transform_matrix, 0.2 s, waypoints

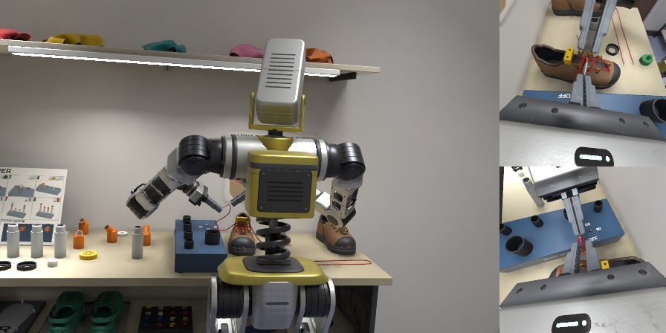R 495 48 184, 20 75 -63, 98 -13 16, 13. L 502 107 155, 1 -80 -59, -99 9 -14, 2. Base. Camera -1253 268 554, 98 -15 -13, -15 -99 6
right matrix: -0.039 0.979 0.198 0.495 0.651 -0.125 0.749 0.048 0.758 0.158 -0.633 0.184; gripper: 0.013
left matrix: -0.169 -0.986 0.010 0.502 -0.586 0.092 -0.805 0.107 0.792 -0.142 -0.594 0.155; gripper: 0.002
base: 0.000 0.000 0.000

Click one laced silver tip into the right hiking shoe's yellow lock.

right matrix: -0.058 0.977 0.205 0.501 0.623 -0.125 0.772 0.065 0.780 0.172 -0.602 0.176; gripper: 0.014
left matrix: -0.212 -0.977 -0.012 0.509 -0.530 0.125 -0.839 0.093 0.821 -0.172 -0.544 0.152; gripper: 0.000
